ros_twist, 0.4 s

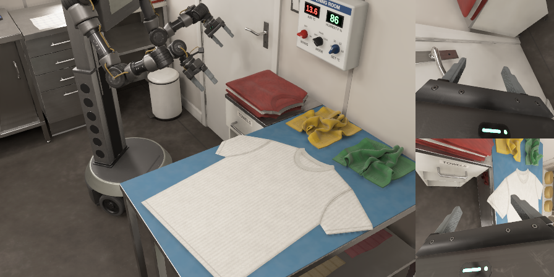R 665 -237 1007, 67 0 -74, 68 -39 62, 110. L 562 325 977, 71 0 -71, -71 0 -71, 80. Base. Camera 1317 -1870 1959, -31 76 -58, 94 35 -4

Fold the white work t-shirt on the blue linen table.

right_twist: {linear: {x: -0.045, y: -0.128, z: -0.078}, angular: {x: -0.33, y: 0.39, z: 0.24}}
right_gripper: {position: 0.110}
left_twist: {linear: {x: 0.000, y: 0.000, z: 0.000}, angular: {x: 0.00, y: 0.00, z: 0.00}}
left_gripper: {position: 0.080}
cmd_vel: {linear: {x: 0.000, y: 0.000}, angular: {z: 0.000}}
